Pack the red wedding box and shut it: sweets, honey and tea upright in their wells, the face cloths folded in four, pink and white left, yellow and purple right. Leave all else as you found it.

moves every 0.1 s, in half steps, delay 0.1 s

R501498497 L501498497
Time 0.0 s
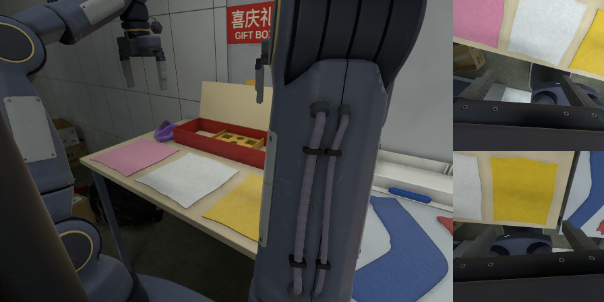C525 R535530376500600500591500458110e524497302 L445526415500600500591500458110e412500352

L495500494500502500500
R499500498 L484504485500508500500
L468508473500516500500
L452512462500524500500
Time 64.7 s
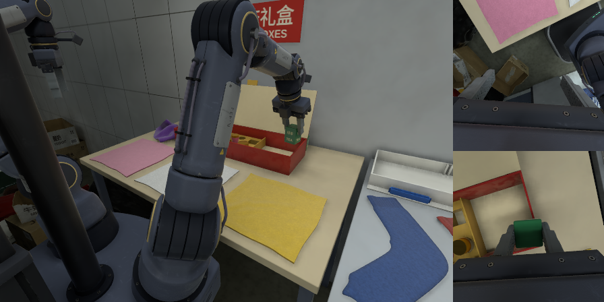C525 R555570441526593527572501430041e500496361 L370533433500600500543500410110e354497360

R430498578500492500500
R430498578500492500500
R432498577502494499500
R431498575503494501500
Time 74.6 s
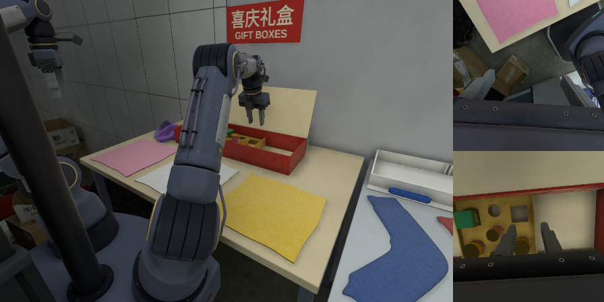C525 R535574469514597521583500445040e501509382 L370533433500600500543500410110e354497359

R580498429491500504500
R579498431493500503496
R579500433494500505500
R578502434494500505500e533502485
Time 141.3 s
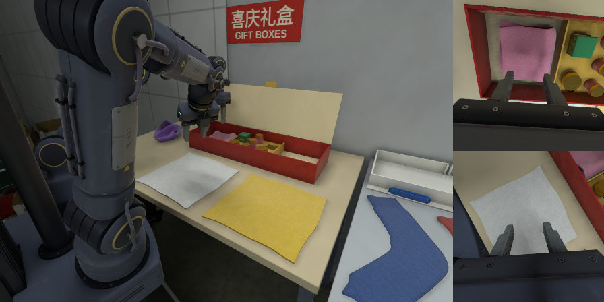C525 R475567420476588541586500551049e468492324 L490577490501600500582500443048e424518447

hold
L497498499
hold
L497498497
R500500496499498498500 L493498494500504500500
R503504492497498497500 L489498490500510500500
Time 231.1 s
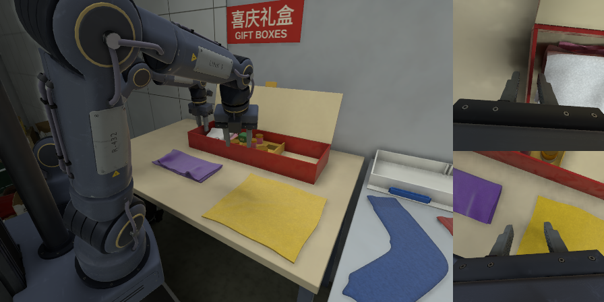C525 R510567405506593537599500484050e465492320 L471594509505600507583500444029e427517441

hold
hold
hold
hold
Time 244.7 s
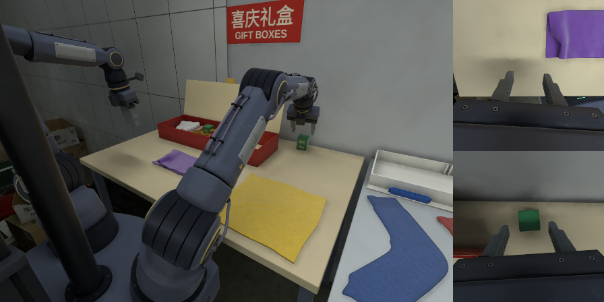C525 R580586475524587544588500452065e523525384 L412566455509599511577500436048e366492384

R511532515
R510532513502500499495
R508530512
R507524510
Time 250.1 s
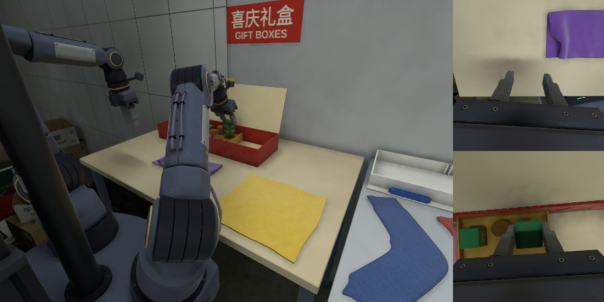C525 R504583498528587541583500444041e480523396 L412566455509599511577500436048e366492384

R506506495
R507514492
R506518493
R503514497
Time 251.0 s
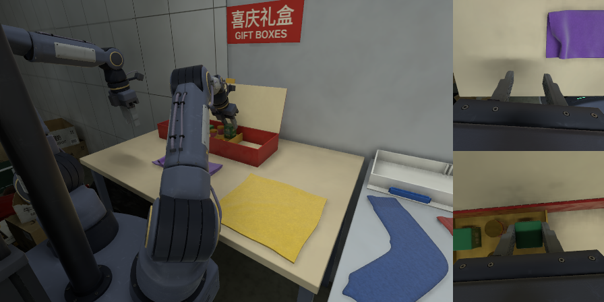C525 R505587497528587541583500444041e480523396 L412566455509599511577500436048e366492384

R499498498
hold
R499500498
R501502497
R501504497
R501504497
R501506497
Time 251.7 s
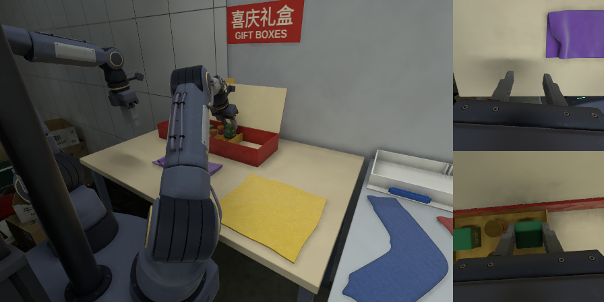C525 R505588497528587541583500444041e480523396 L412566455509599511577500436048e366492384

R501508497
R501510497
R501510497
R501510497
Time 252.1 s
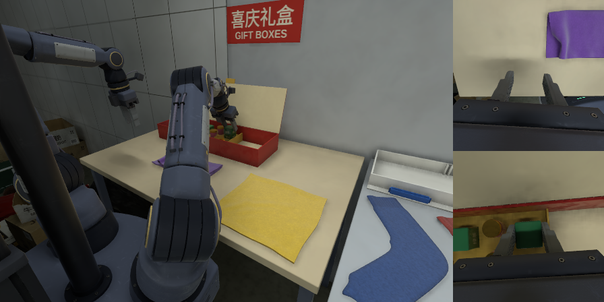C525 R505590497528587541583500444041e480523397 L412566455509599511577500436048e366492384

R499510498
R499508498
R501508497
R501508497
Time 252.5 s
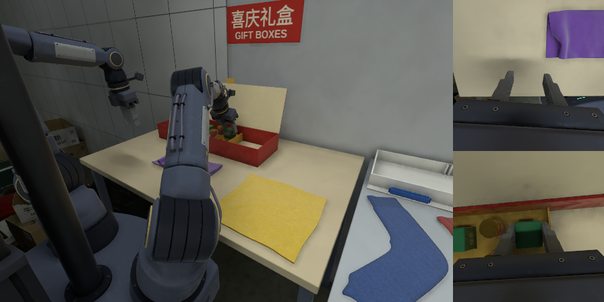C525 R504592498528587541583500444041e480524397 L412566455509599511577500436048e366492384

R501508497
R501506497
hold
R501498497
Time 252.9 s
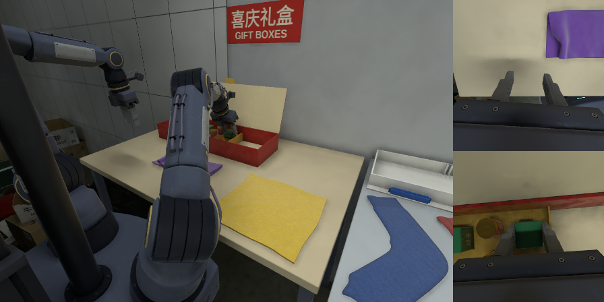C525 R505594497528587541583500444041e480524397 L412566455509599511577500436048e366492384

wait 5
R501498497500500500510
R501498497500500500509
hold
hold
hold
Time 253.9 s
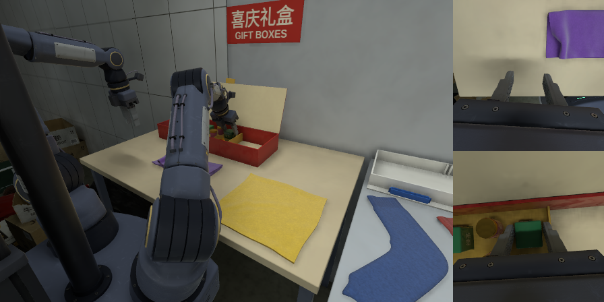C525 R505594497528587541583500444050e480524397 L412566455509599511577500436048e366492384

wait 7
R500490496
R499480494
R499464494
R499452492
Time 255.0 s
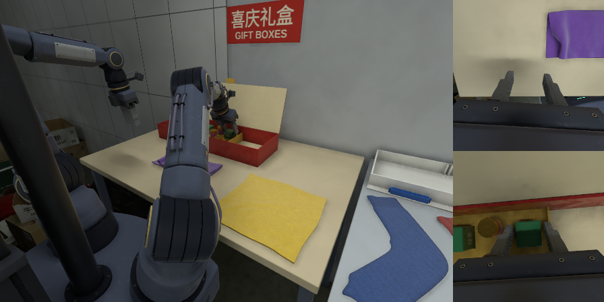C525 R505592497528587541583500444050e480523397 L412566455509599511577500436048e366492384

R500448489
R507452481496500502495
R526462466491500504500
R546474451488500508492
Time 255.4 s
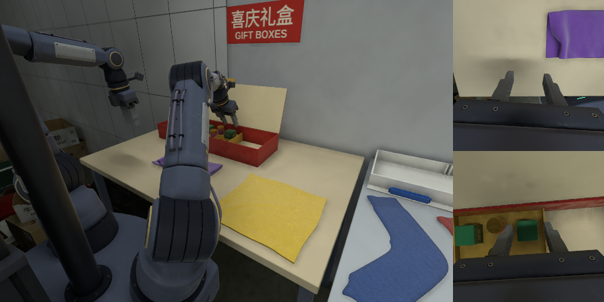C525 R505581494527588540583500444050e482518393 L412566455509599511576500436048e366492384

R562486439485500511500
R572492430483500512500
R576496426482500513492
R576496426482500513500
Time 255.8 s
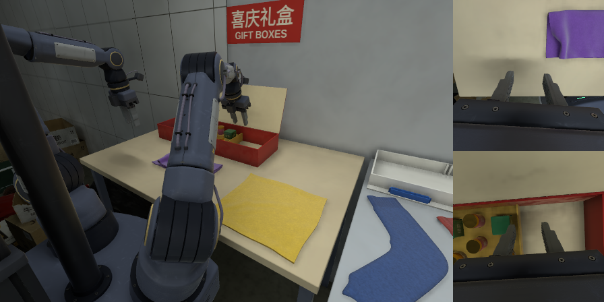C525 R519578481520593529583500444036e493513387 L412566455509599511576500436048e366492384

R573498429483500512497
R568500436486500508496
R563508445490502507500
R554514455
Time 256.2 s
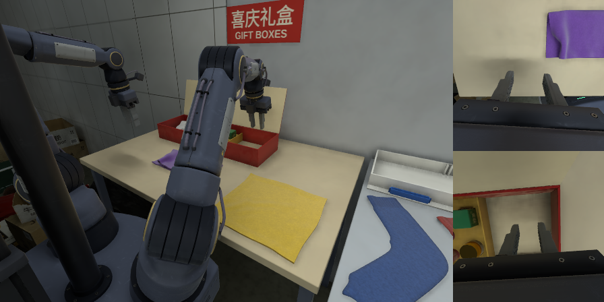C525 R535578467513597519583500444030e503511382 L412566455509599511577500436048e366492384

R545520464498500501500
R531524473
R516532486
R508538494
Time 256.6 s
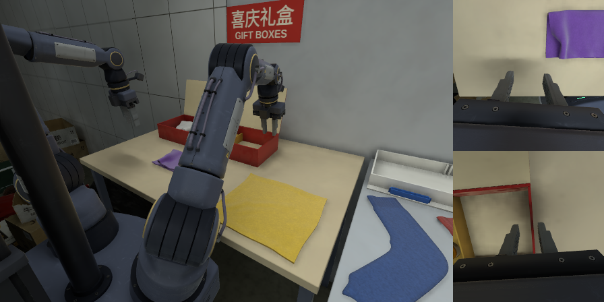C525 R544583461512598517583500444030e507511380 L412566455509599511577500436048e366492384

R501540497
R499538498
R499530498
R501518497
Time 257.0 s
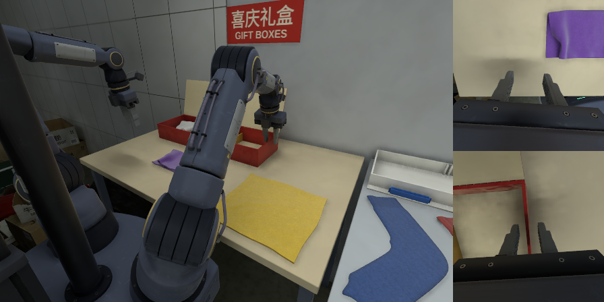C525 R544592460512598517583500444030e507512381 L412566455509599511577500436048e366492384

hold
R499500498
hold
hold
hold
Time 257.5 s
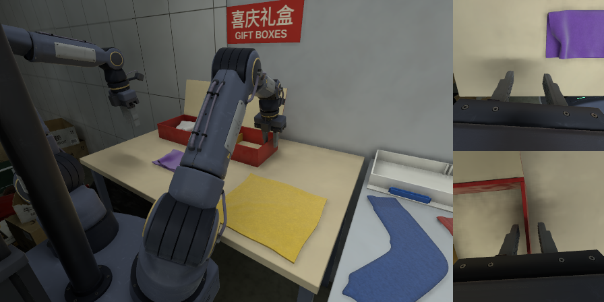C525 R544594460512598517583500444030e508513381 L412566455509599511577500436048e366492384

hold
R501498497500500500470
hold
hold
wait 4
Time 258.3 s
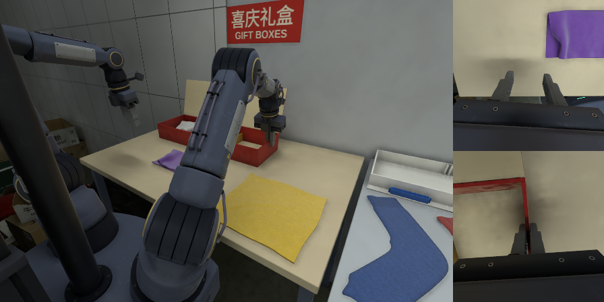C525 R544594461512598517583500444005e507513382 L412566455509599511577500436048e366492383

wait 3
R505498496
R507498492
R512498488
R519498483
R528498479
R531498477
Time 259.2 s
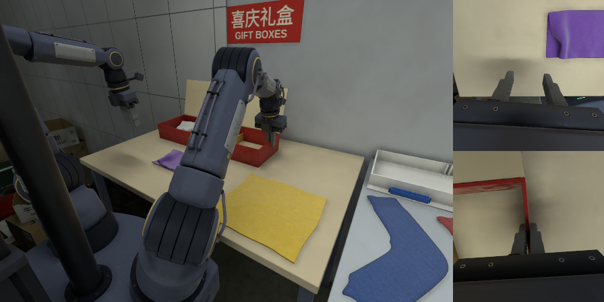C525 R546594459512598517583500444005e509512380 L412566455509599511577500436048e366492384

R532498474
R533498472
R535498471
R538498472
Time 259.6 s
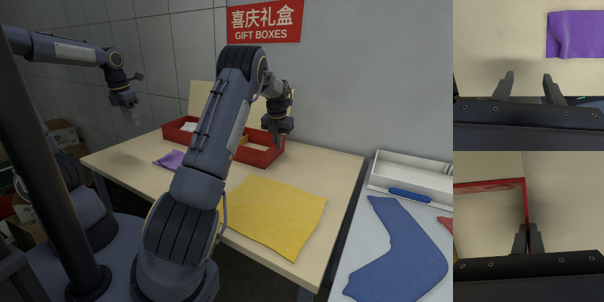C525 R552594455512598517583500444005e512511378 L412566455509599511577500436048e366492384

R538498472
R537498470
R535498471
R535498471
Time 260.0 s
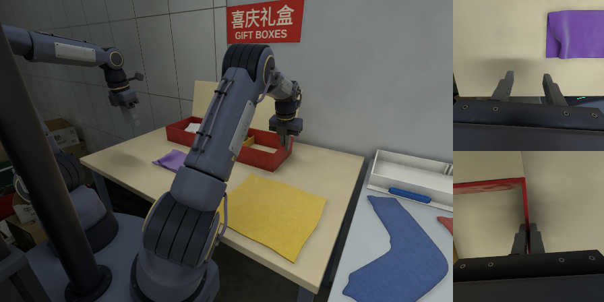C525 R558594450512598517583500444005e515511375 L412566455509599511577500436048e366492384

R532498474
R530498475
R526498479
R522498481
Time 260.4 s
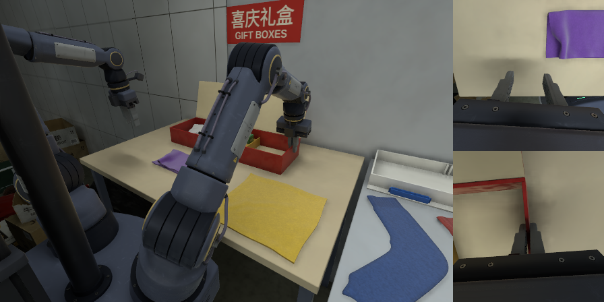C525 R564594446512598517583500444005e517510373 L412566455509599511577500436048e366492384

R518498485
R512498488
R509498491
hold
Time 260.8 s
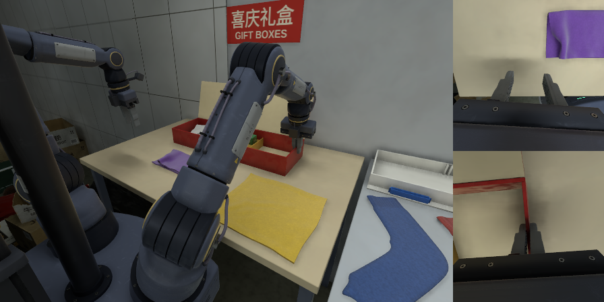C525 R566594444512598517583500444005e518510372 L412566455509599511577500436048e366492384

hold
R499498498
hold
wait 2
R499498498
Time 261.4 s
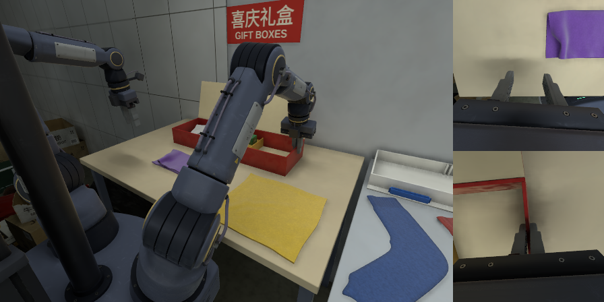C525 R566594444512598517583500444005e518510372 L412566455509599511576500436048e366492384

hold
hold
hold
R499498498500500500525
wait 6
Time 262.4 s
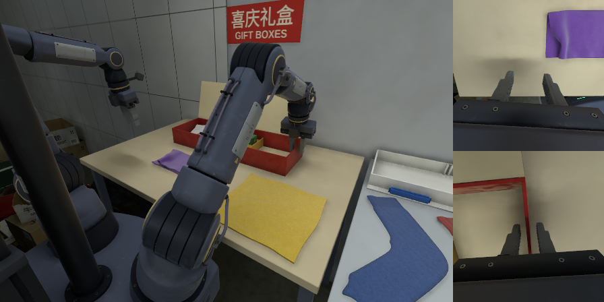C525 R566593444512598517583500444030e518510372 L412566455509599511577500436048e366492384

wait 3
R503490497 L506500493500502500500
R506478493 L513500490498506501500
R503462492 L525502482497512503500
R499452492 L538502476497518503500
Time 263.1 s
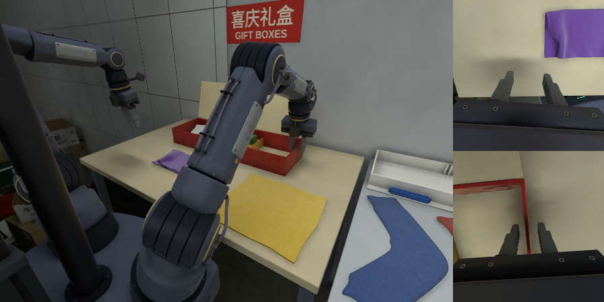C525 R567591443512598517583500444030e518509371 L414567454509599510574500433048e369491383

R494448487500496500500 L546504470497520503500
R493450479500492500504 L550506466495522504500
R492462464498484501500 L558506463497524503500
R490472450496478502508 L566508457498526501500
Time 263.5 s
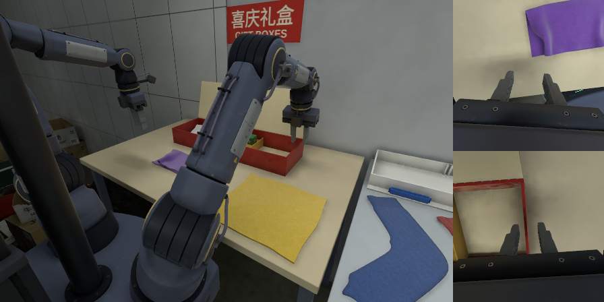C525 R566580440511598517585500447030e517505365 L425568448506600506563501422048e377490383

R487482438494472501500 L571510453498528501500
R485488432494468501512 L571510453498530501500
R486490430495466502500 L573510452498530501500e554494489
R488488431495466502515 L571510453500528500500
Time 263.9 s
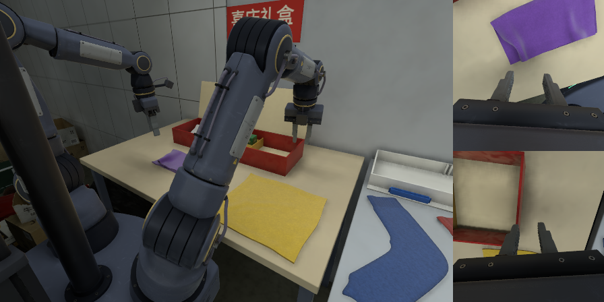C525 R563577427507599516594499467032e517500353 L440570438506600503545500411048e387488381

R487488429493466503500 L573510454501530502500
R486490430495466502503 L573512454499530503500
R485492432494466501500 L571512453498528501500
R484496435494466501500 L566512452500528500500
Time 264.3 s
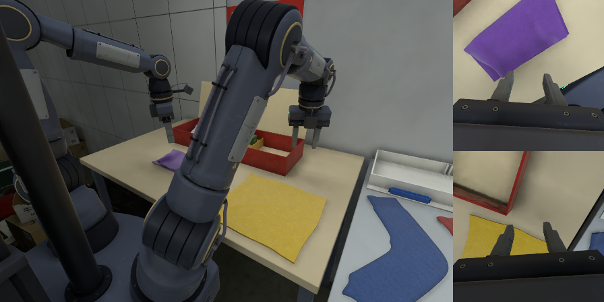C525 R561575412502599513600499492048e516496341 L457573428504600502524500403048e399488380

R483504444496468500500 L558512458500528500500
R485510448495468498500 L557514461500528500500
R485512448495466498500 L555514462500528500500e546508490
R485512448496466500500 L554514460500528500500
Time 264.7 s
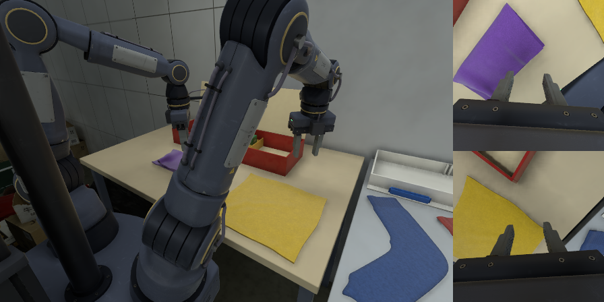C525 R558576400500600509598498517048e514494332 L470576420504600501504501400048e408490378

R485514448497466499500 L554514460501528502500
R483514448497466497500 L553514463501526502500
R483514448497466497500 L553514463500528500500
R483512448497468497500 L553514463500528500500
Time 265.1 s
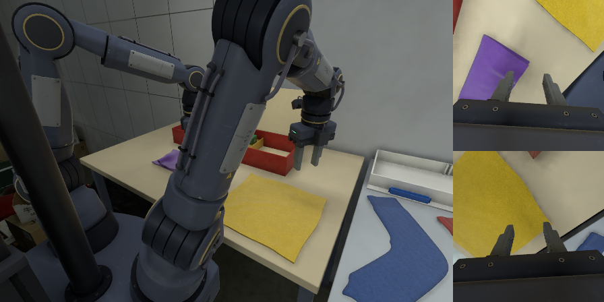C525 R555580388499600506591498542048e512493324 L483579411502600500483501402048e418492377

R484512450495468498500 L553514463500526500500
R484514450495466498500 L554514460501528502500e546520490
R484514450495466498500 L552514461501528502500e547522487
R483512448497468499500 L552514461500528500500e544522491
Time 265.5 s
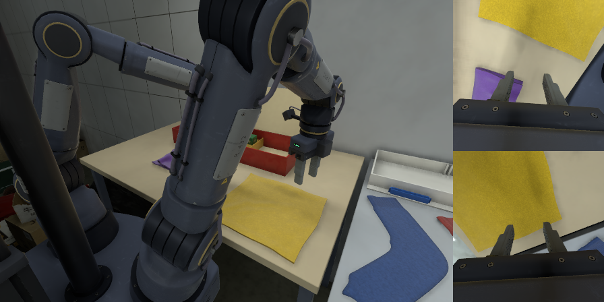C525 R553583379499600503579498561048e510493319 L493582404501600500465501406048e425495376

R484512450497468499500 L550512464500526500500e541520494
R486512456497472497500 L545512469500524500500e540522495
R490510467497478497500 L535510475500518500500
R493504479497486499500 L521506484500510500500
